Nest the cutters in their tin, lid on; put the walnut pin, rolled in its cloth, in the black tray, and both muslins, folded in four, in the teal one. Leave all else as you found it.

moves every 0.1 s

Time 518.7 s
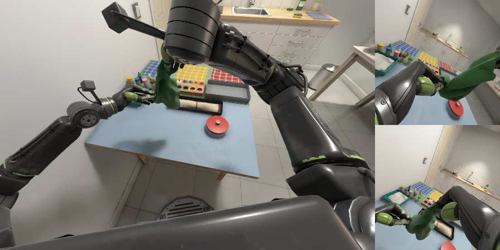C553 R485547338471588537505463593000t513543624i522551626m503550626r487547622l472549610e561551318 L465581342593534517515509402000t519457624i522444627m508452626r488453622l472452609e380587251

Lt500474486i497520492m497505496r499495500l499495501
Lt497498496i499500498m497491499r500489501l498486501
Lt495518500i497486499m497479500r499480501l500480500
Lt496524501i495483499r500480500l501483499
Lt498524502i498484498m499483500
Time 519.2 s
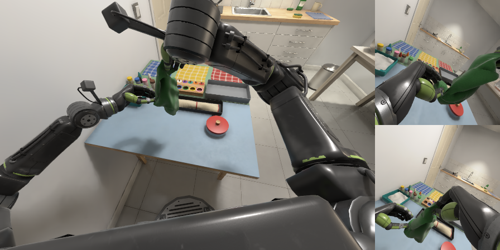C553 R485547338471588537505463593000t513543624i522551626m503550626r487547622l472549610e561551318 L465581342593534517515509402026t515473624i522432626m504433625r487432622l472431610e380587251

Lt499510501i499493499m500493500l501493499
Lt500502500i499498500m500497500
hold
hold
Lt500499500
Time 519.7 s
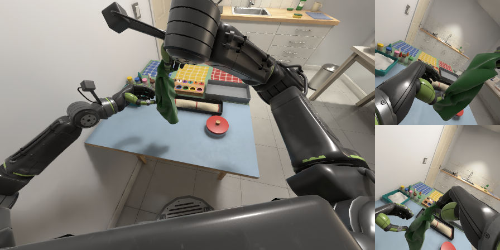C553 R485547338471588537505463593000t513543624i522551626m503550626r487547622l472549610e561551318 L465581342593534517515509402035t515478624i521428625m504428625r487428622l472426609e380587251

hold
hold
hold
hold
L499499499
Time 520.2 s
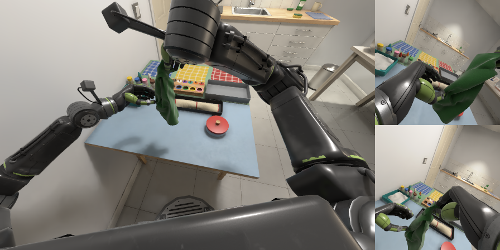C553 R485547338471588537505463593000t513543624i522551626m503550626r487547622l472549610e561551318 L465581342593534517515509402035t515478624i521428625m504428625r487428622l472426609e380587251

L495500500
L491501500
L487502500
L484505501
L481509501500499500500
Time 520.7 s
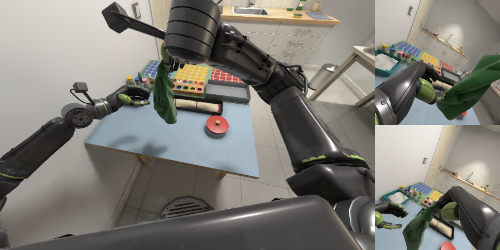C553 R485547338471588537505463593000t513543624i522551626m503550626r487547622l472549610e562551318 L457583343592534517515509402035t515478624i521428625m504428625r487428622l472426609e377584248

R501499499 L483513499499498499500
L486517498499496498500
L490517498499495498500
L493514499499496498500
L495510499499497498500
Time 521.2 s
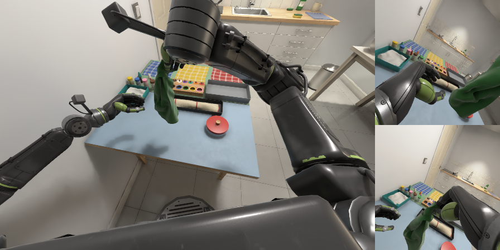C553 R485547338471588537505463593000t513543624i522551626m503550626r487547622l472549610e562551318 L450592343592531523522506403035t515478624i521428625m504428625r487428622l472426609e376585242

L497506499499498499500
L499503499
L501500499
hold
hold
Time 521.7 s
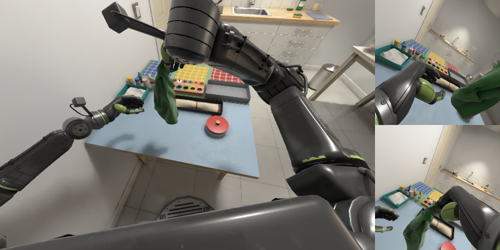C553 R485547338471588537505463593000t513543624i522551626m503550626r487547622l472549610e562551318 L450593343592531524523506403035t515478624i521428625m504428625r487428622l472426609e376585241

hold
hold
hold
hold
hold
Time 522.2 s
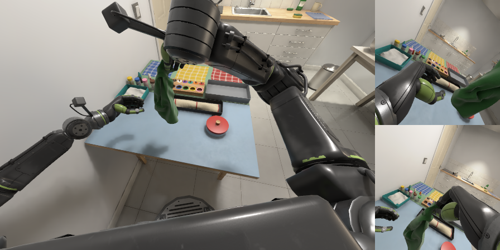C553 R485547338471588537505463593000t513543624i522551626m503550626r487547622l472549610e562551318 L450593343592531524523506403035t515478624i521428625m504428625r487428622l472426609e376585241

hold
hold
hold
hold
hold
R501499499500499499500e504497500
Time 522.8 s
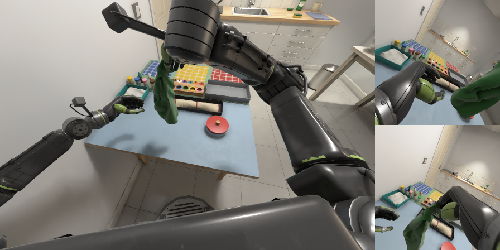C553 R485547338471588537505463593000t513543624i522551626m503550626r487547622l472549610e562551318 L450593343592531524523506403035t515478624i521428625m504428625r487428622l472426609e376585241

R501499499501497499500e508493499
R502498499501495499500e513495499
R503498499501493499500
R502499500501490499500e516502498
R502498500501488499500
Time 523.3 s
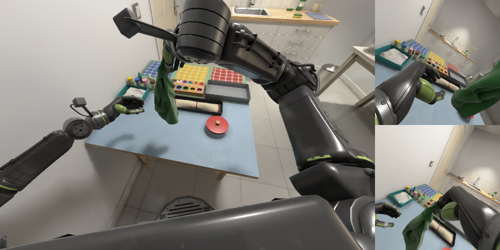C553 R485547339468588535491461592000t513543624i522551626m503549626r487547622l472549610e568550317 L450594343592531524523506403035t515478624i521428625m504428625r487428622l472426609e376586241

R502498500502485498500
R502499500502483498500
R502497500502483498500
R502497501502483497500e515511496
R502498501502482497500
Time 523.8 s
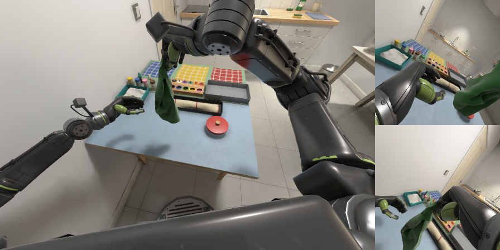C551 R485546346464589527461459582000t513543624i522551626m503549626r487547622l472549610e577553321 L450593350592531523523505403035t515478624i521428625m504428625r487428622l472426609e375585248

R502499501502482498500
R502498501503483498500
R502498501503483498500
R501498501502483497500
R501498501502483497500
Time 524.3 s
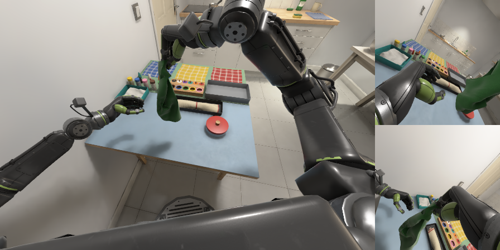C551 R485545346461590518434459563000t512543624i522551626m503549626r487547622l472549610e582557319 L450593350592531523523506403035t515478624i521428625m504428625r487428622l472426609e375584248

R501497500502482498500
R502498500502482498500
R502498501503483497500
R501498501503483497500
R501498501502483498500
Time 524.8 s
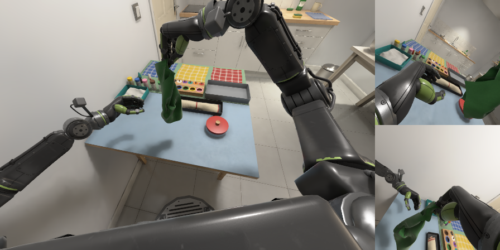C551 R486545347461592510417460539000t512543624i522550626m503549626r487547622l472549610e582558319 L450593350592531523523506403035t515478624i521428625m504428625r487428622l472426609e375584248

R501498501502483498500
R501497500502482498500
R501497500503482497500
R501498501503485497500
R500498501502487498500
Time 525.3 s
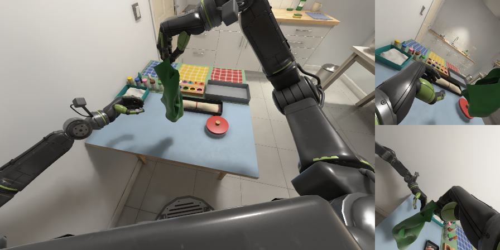C553 R485545341464593501407464508000t511544624i522550626m503549626r487547622l472549610e576558315 L450594343592531524523506403035t515478624i521428625m504428625r487428622l472426609e376586241

R500498500501489499500
R501499499501492499500
R501499499501494499500
R502498499501496499500
hold
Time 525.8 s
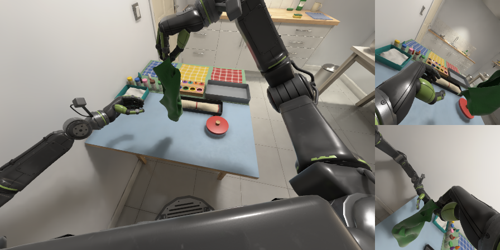C553 R485545341466594498406466493000t511544624i522550626m503550626r487547622l472549610e572557316 L450594343592531524523506403035t515478624i521428625m504428625r487428622l472426609e376585241

R501499499
hold
hold
hold
hold
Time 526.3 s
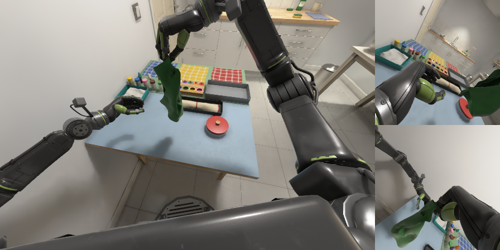C553 R485545341466594498406466494000t511544624i522550626m503550626r487547622l472549610e571557316 L450594343592531524523506403035t515478624i521428625m504428625r487428622l472426609e376585241

hold
hold
hold
hold
hold
hold
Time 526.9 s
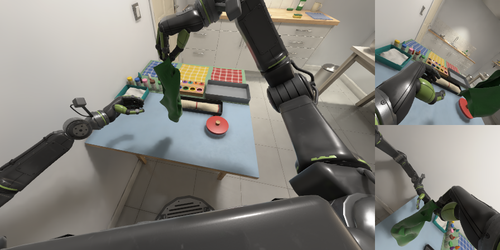C553 R485545341466594498406466494000t511545623i522550626m503550626r487547622l472549610e571557316 L450594343592531524523506403035t515478624i521428625m504428625r487428622l472426609e376585241

hold
hold
hold
hold
hold
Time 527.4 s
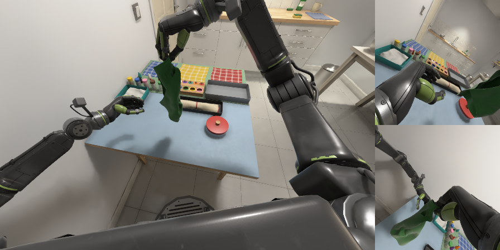C553 R485545341466594498406466494000t511545623i522550626m503550626r487547622l472549610e571557316 L450594343592531524523506403035t515478624i521428625m504428625r487428622l472426609e376586241

hold
hold
hold
hold
hold
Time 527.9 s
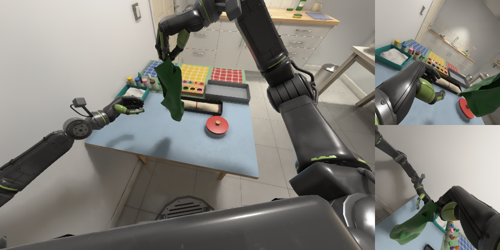C553 R485545341466594498406466494000t510546623i522550626m503552627r487547622l472549610e572557316 L450594343592531524523506403035t515478624i521428625m504428625r487428622l472426609e376586241

hold
hold
Rm503484491
hold
hold
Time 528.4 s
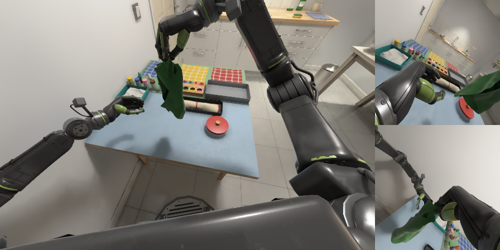C553 R485545341466594498406466494000t509547622i522549625m501553627r487547622l472549610e572557316 L450594343592531524523506403035t515478624i521428625m504428625r487428622l472426609e376585241

hold
hold
hold
hold
hold
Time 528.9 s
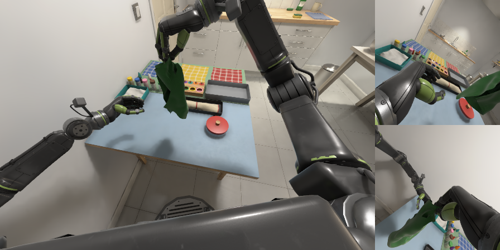C553 R485545341466594498406466494000t509547622i522549625m501553627r487547622l472549610e572557316 L450594343592531524523506403035t515478624i521428625m504428625r487428622l472426609e376585241

hold
hold
hold
hold
hold
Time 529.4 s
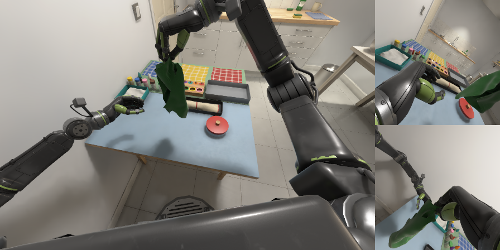C553 R485545341466594498406466494000t509547622i522549625m501553627r487547622l472549610e572557316 L450594343592531524523506403035t515478624i521428625m504428625r487428622l472426609e376585241

hold
hold
hold
hold
hold
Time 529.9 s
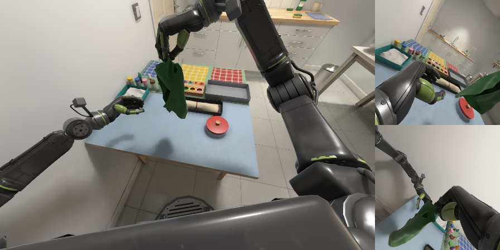C553 R485545341466594498406466494000t509547622i522549625m501553627r487547622l472549610e572557316 L450594343592531524523506403035t515478624i521428625m504428625r487428622l472426609e376585241

hold
hold
hold
hold
hold
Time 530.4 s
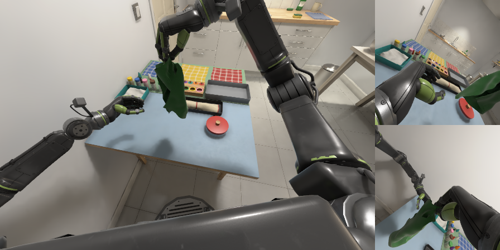C553 R485545341466594498406466494000t509547622i522549625m501553627r487547622l472549610e572557316 L450594343592531524523506403035t515478624i521428625m504428625r487428622l472426609e376585241

hold
hold
hold
hold
hold
L503498498r500504500l500504500
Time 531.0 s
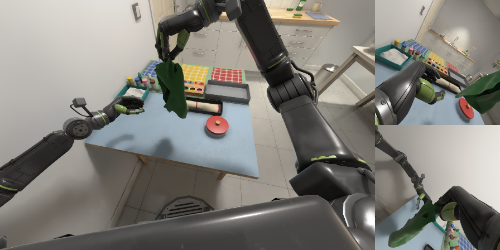C553 R485545341466594498406466494000t509547622i522549625m501553627r487547622l472549610e572557316 L450594343592531524523506403035t515478624i521428625m504428625r487428622l472426609e376585241

L505496497500501501500t501490498i500505499m500502499
L507494496500503502500t500496500i500504500m500504500
L509492495499505503500t501489498i500506499m500503500
L512490494499506503500t499502501i500501501m500503501
L514487494499507503500t500491498i500505499m500502499
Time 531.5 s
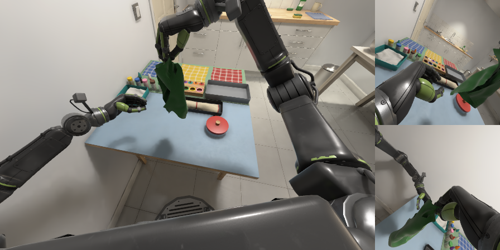C553 R485545341466594498406466494000t509547622i522549625m501553627r487547622l472549610e572557316 L454591341592535516515505401022t516470623i521434625m504432625r487432622l472430609e376584243

L517485492499508504500t499504501i500499500m500499500
L519484491499509505500t500504501m500500501
L520484491498509505500i500497501m500500501
L520483491498509505500t500503501
L518484491499509504500
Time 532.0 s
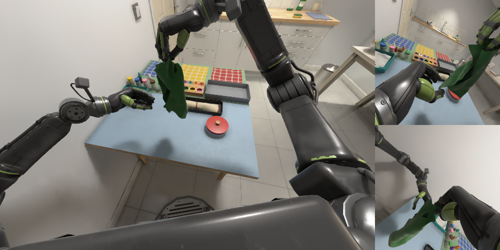C553 R485545341466594498406466494000t509547622i522549625m501553627r487547622l472549610e571557316 L463583336591542501500503400026t515473624i521433625m504432626r487432622l472430609e377582250

L515487492499507504500
L512490494499506503500
L510491495499505502500
L508493496500503502500
L505495498500502501500
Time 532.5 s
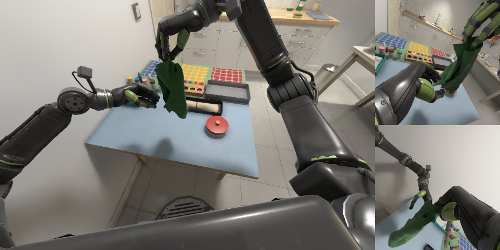C553 R485545341466594498406466494000t509547622i522549625m501553627r487547622l472549610e571557316 L469578333588547491489501401026t515474625i521433626m504433626r487432622l472430609e379580256

hold
L501498499
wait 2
L501500499
L501502499
L501504498
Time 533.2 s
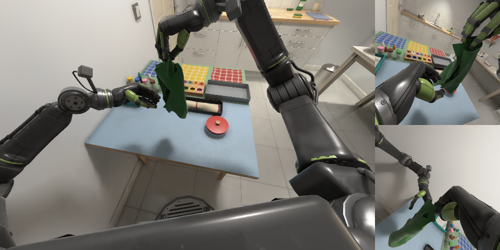C553 R485545341466594498406466494000t509547622i522549625m501553627r487547622l472549610e571557316 L469579333588547490489501401026t515474625i521433626m504433626r487432622l472430609e379581256

L501506498
L501508498
L501510498
L501511497
L502512497
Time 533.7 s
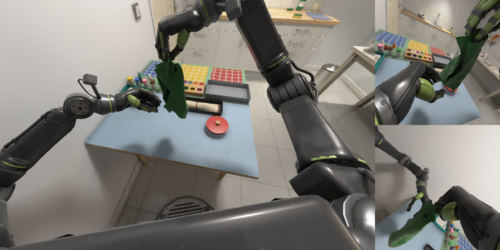C553 R485545341466594498406466494000t509547622i522549625m501553627r487547622l472549610e571557316 L469584332588547490489501401026t515474625i521433626m504433626r487432622l472430609e379583255

L505512497
L508510498
L511507498e502502505
L514504498
R501499499 L514499497
